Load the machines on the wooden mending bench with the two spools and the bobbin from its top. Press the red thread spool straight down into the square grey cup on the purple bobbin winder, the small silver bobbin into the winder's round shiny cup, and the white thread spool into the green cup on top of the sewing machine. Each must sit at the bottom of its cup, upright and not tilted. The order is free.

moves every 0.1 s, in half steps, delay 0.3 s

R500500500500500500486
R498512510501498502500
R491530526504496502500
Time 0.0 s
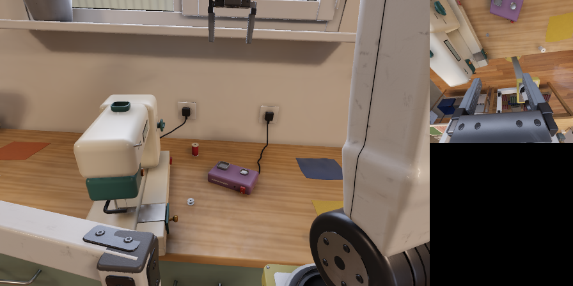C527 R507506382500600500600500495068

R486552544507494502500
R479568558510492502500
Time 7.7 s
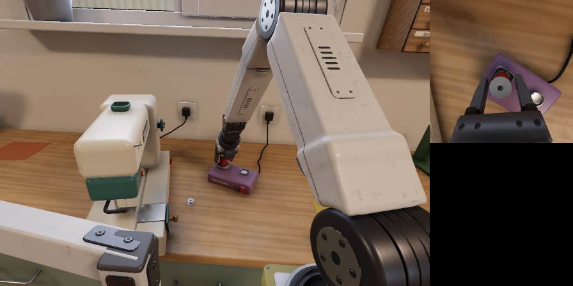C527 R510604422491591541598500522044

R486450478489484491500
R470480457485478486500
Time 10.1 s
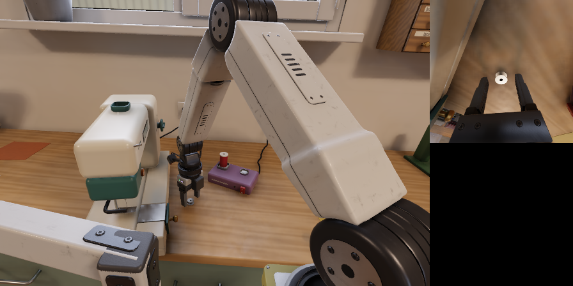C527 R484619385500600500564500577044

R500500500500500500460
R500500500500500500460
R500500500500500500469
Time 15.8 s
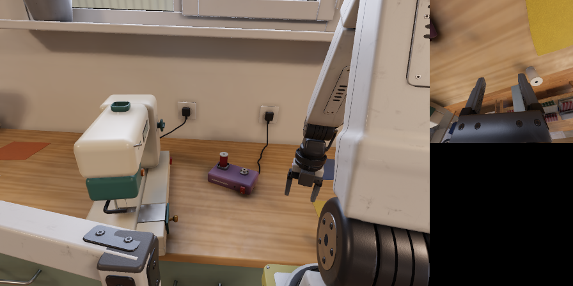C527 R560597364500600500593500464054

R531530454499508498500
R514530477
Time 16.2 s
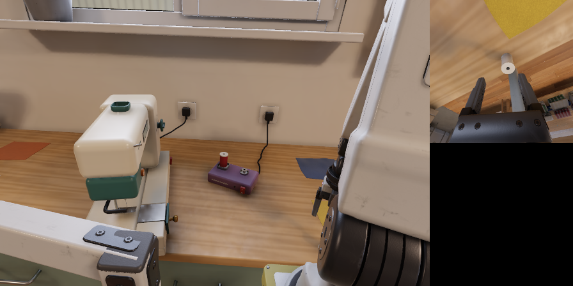C527 R571599348500600500587500452054

hold
hold
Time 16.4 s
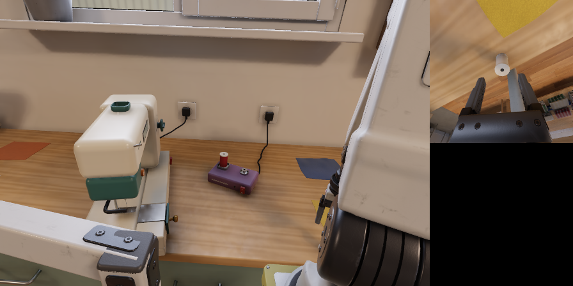C527 R572602346500600500587500451054

R501518502
R501536502
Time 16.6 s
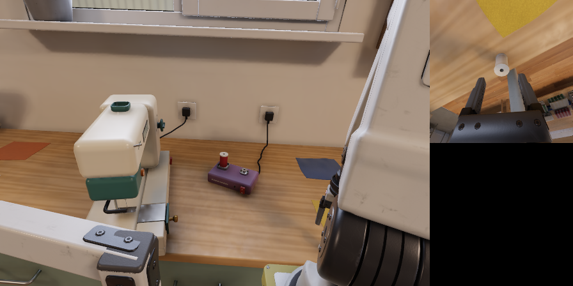C527 R572602346500600500587500451054

R501548502
R500550500
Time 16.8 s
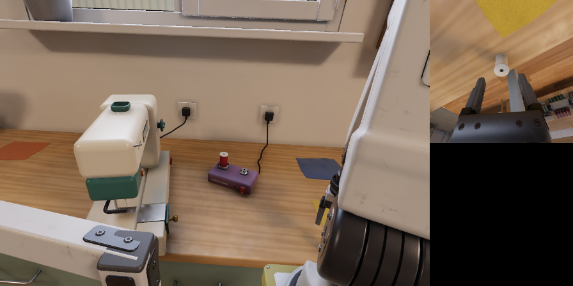C527 R572602346500600500587500451054

R500542500
R500530500
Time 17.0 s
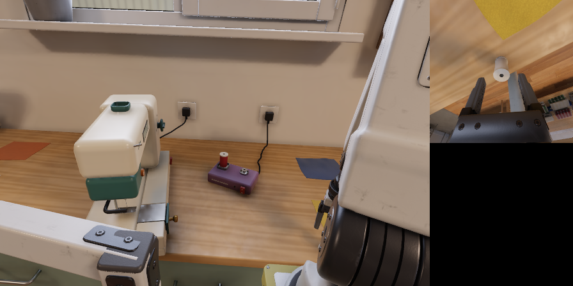C527 R572607346500600500587500451054

R500516500
hold
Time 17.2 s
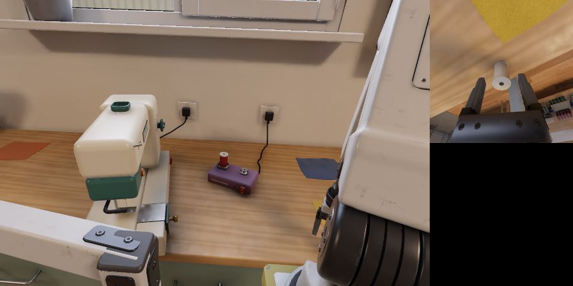C527 R572612346500600500587500451054

hold
hold
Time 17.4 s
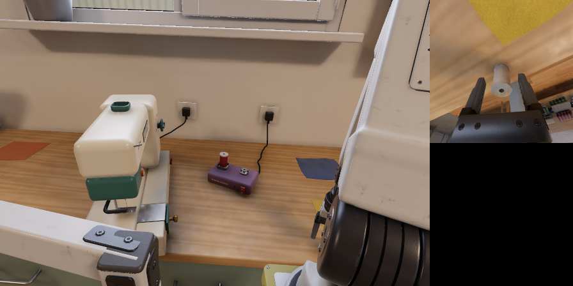C527 R572615346500600500587500451054

R500500500500500500460
R500500500500500500460
R500500500500500500460
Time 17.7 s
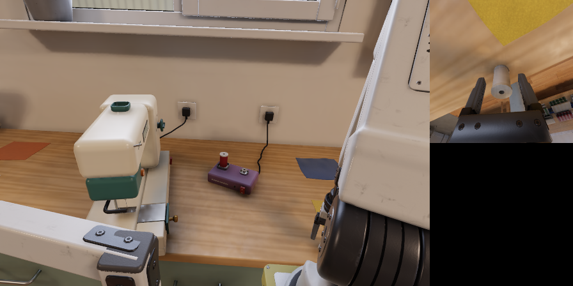C527 R572615346500600500587500451054

R500500500500500500469
hold
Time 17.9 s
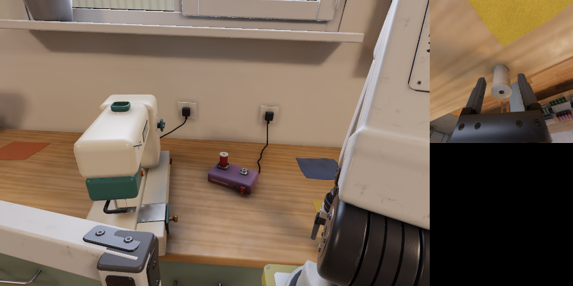C527 R572615346500600500587500451042

hold
R498486501500498500500
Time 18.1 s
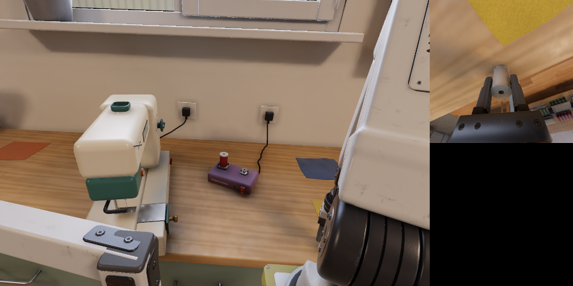C527 R572615346500600500587500451029

R498462501500496500500
R484440506500490500500
R459428514500482500500
R436426521500478500500
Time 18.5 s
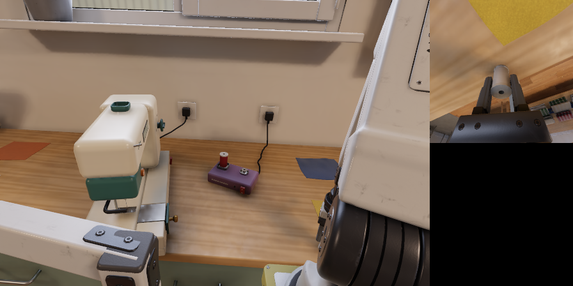C527 R572614346500600500587500452029

R422432523498476501500
R415436527498476501500
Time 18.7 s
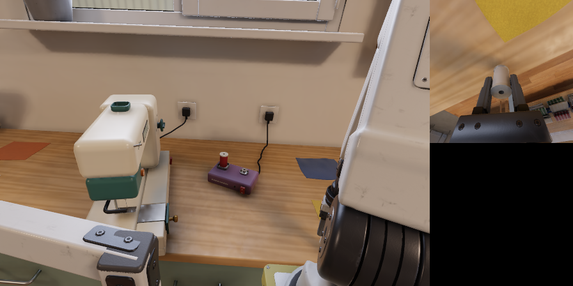C527 R571608347500600500589500454029

R413436528501476502500
R414436530501476502500
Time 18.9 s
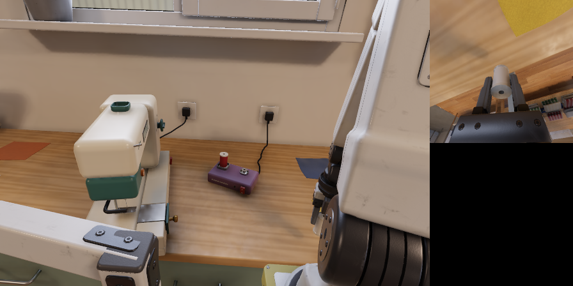C527 R565600349501600500592499461029

R414436530500474500500
R413436528498476501500
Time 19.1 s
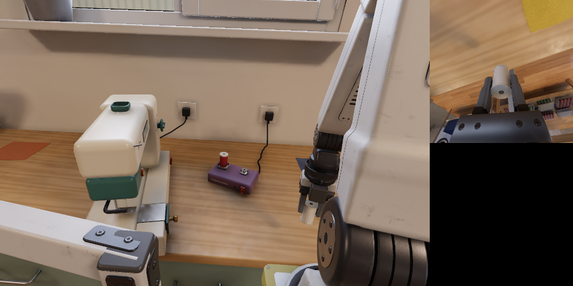C527 R556593352500600499595499470029

R413436528500476503500
R413436528501476502500
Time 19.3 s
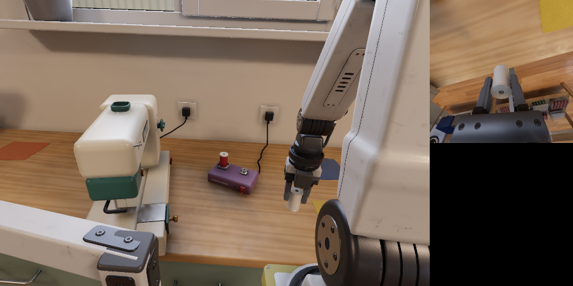C527 R547587355500600500598500478029

R413436528500476500500
R415438527500476500500
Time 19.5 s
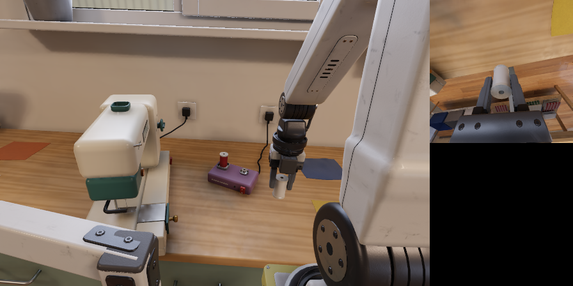C527 R538580358501600500599499487029

R416438529498476501500
R416438529498474501500
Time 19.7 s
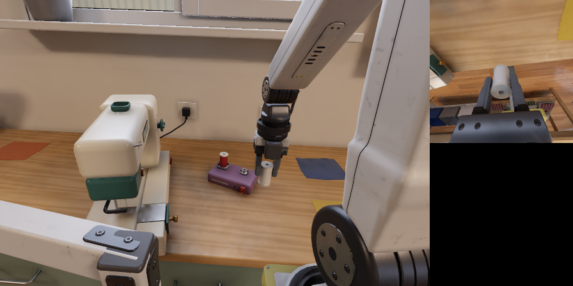C527 R529573361500600500600500496029

R414436530500474500500
R413436528501476502500
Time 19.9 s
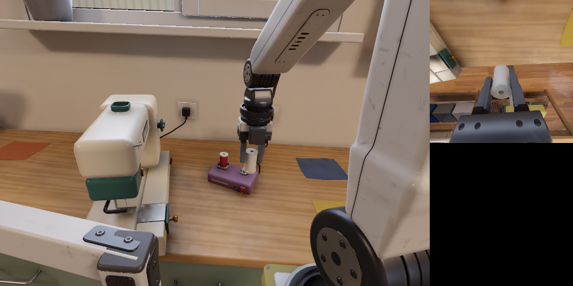C527 R520566364501600500600499505029

R413436528501476502500
R413438528500476500500
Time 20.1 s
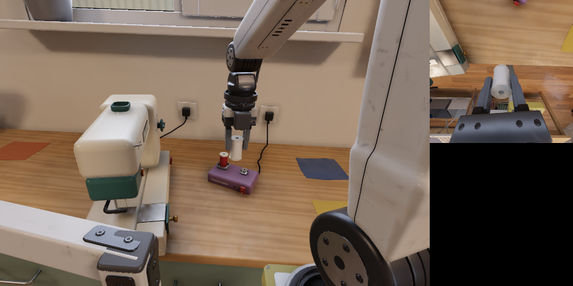C527 R511560367500600499599500514029

R413438528500476500500
R413440528500476500500
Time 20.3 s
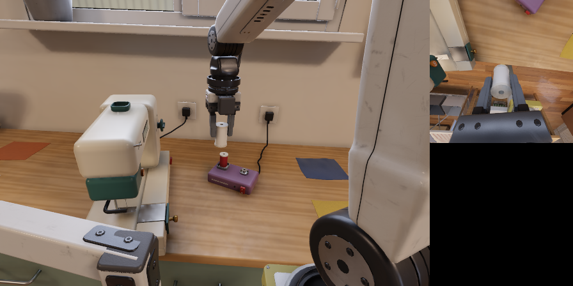C527 R502553370500600500597500523029

R412444530498476501500
R407448531498474501500
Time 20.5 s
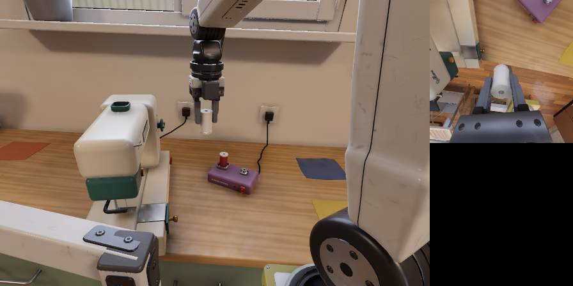C527 R493546373500600500595500531029

R405454531501476502500
R403460532501476502500
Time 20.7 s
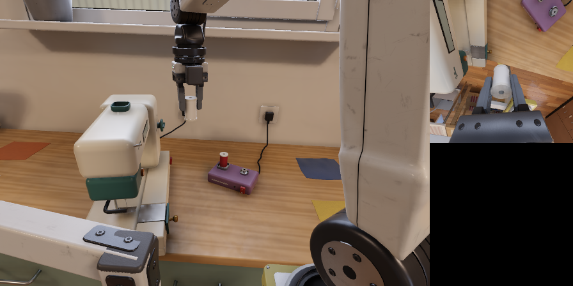C527 R484540376501600500592500539029

R403468532500476500500
R406478532500478500500
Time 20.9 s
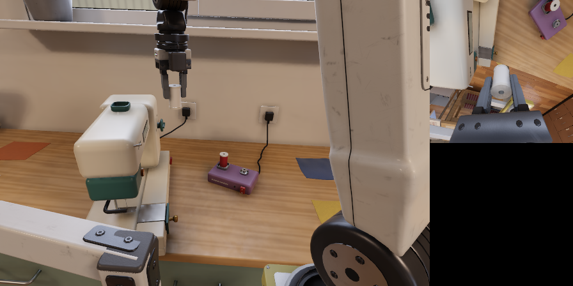C527 R474534379500600499588500548029

R413488528501480502500
R422496526501482502500
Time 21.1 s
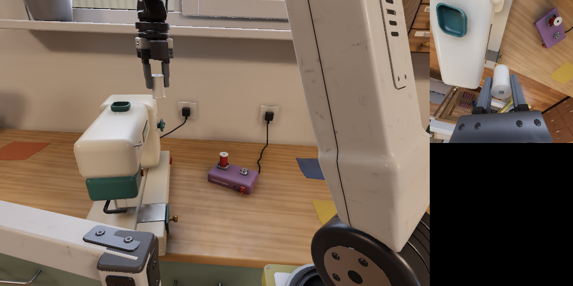C527 R464530382500600500583500555029

R438508520501486502500
R458518516500492500500
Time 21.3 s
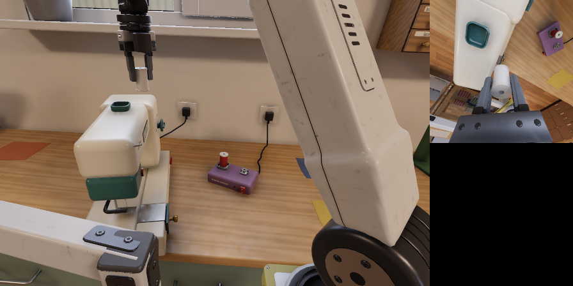C527 R454527386501600499579500562029

R478514509
R491506502
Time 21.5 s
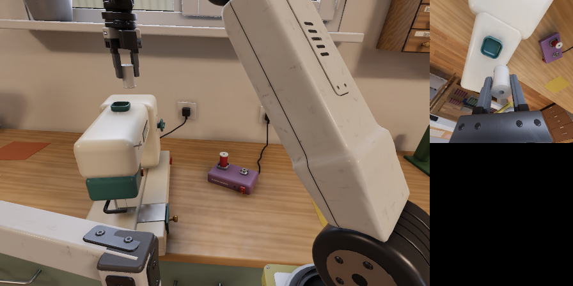C527 R446527388500600500574500567029

hold
hold
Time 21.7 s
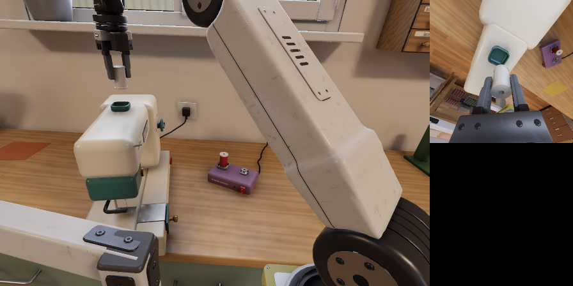C527 R441529390500600500572500569029

hold
R498522501
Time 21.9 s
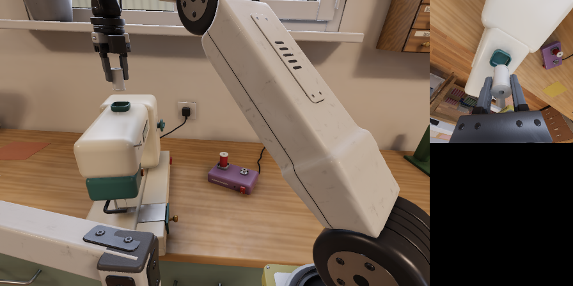C527 R440529391500600500572500570029

R497542503
R498546501
R498536501
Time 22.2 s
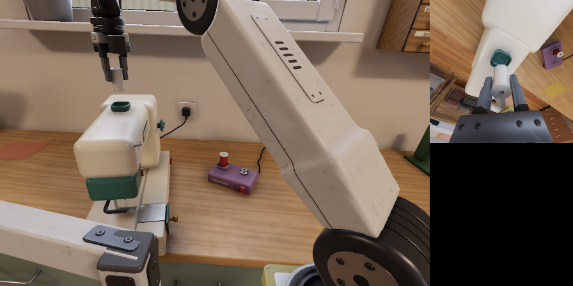C527 R440529390500600500572500570029

R500526500
R500522500
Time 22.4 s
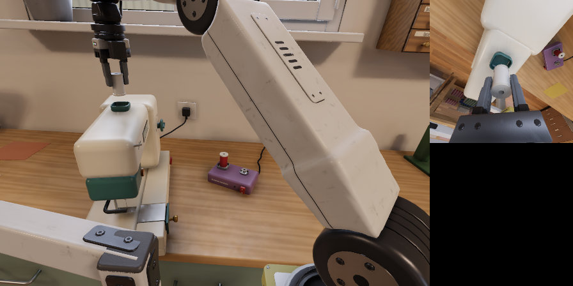C527 R440534391500600500572500570029

R500518500
R500516500
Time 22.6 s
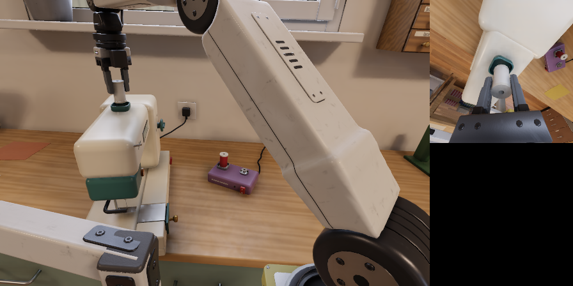C527 R440538391500600500572500570029

R500510500
hold
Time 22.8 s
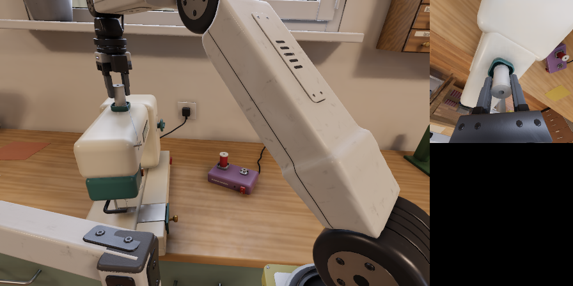C527 R440540391500600500572500570029

hold
R500506500500500500526
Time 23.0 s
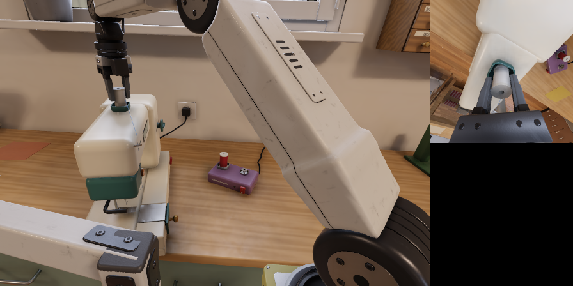C527 R440541391500600500572500570029

hold
hold
R500502500
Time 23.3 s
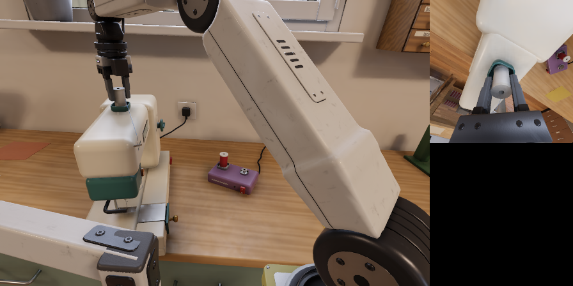C527 R440541391500600500572500570029

R500490500
R500470500
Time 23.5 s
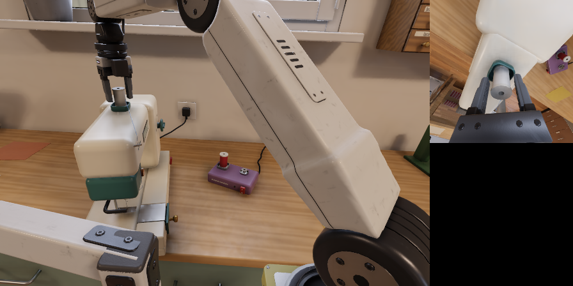C527 R440542391500600500572500570052

R500450500
R502436499
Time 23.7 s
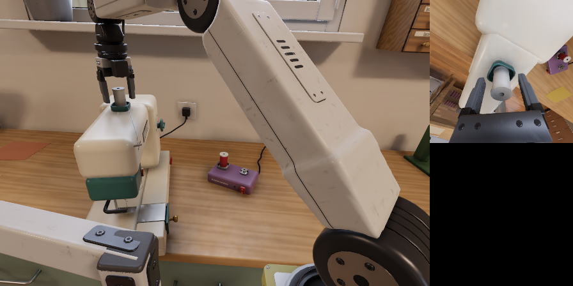C527 R440542391500600500572500570055

R508432491
R519434476
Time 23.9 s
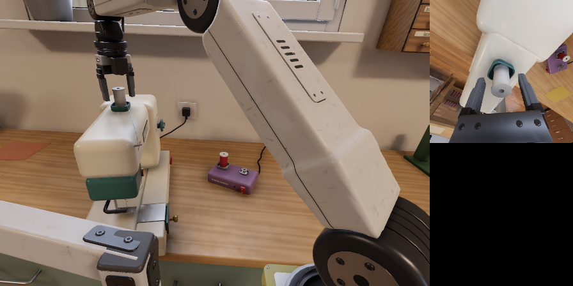C527 R440540391500600500572500570055

R529446461
R540462446
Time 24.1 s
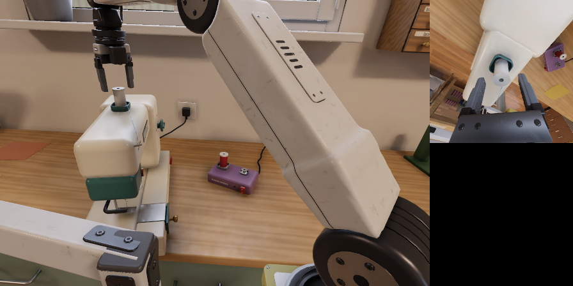C527 R440533391500600500572500570055

R542478447
R534488457
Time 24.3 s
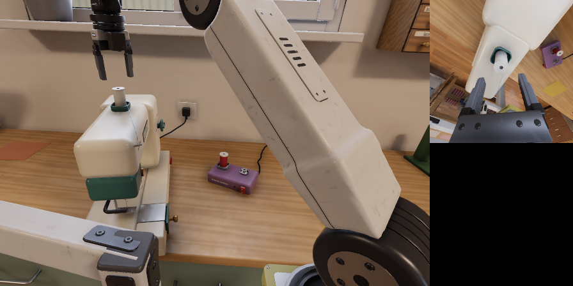C527 R441526389500600500572500570055

R522494473
hold
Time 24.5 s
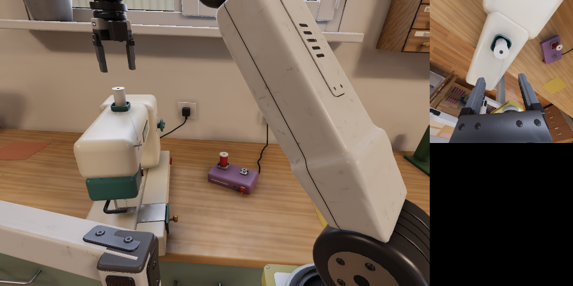C527 R445522383500600500572500570055

hold
hold
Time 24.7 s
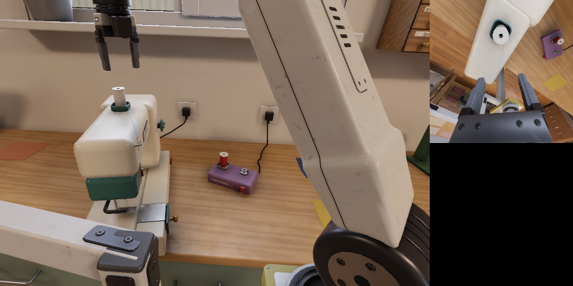C527 R449521378500600500572500570055

hold
hold
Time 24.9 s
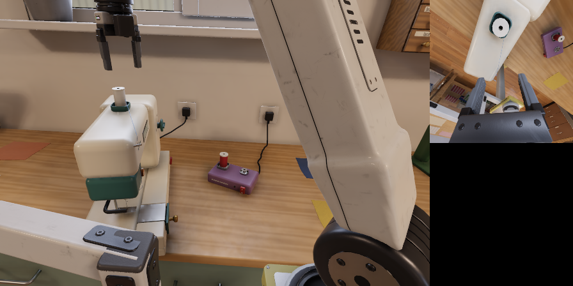C527 R450520377500600500572500570055

hold
hold
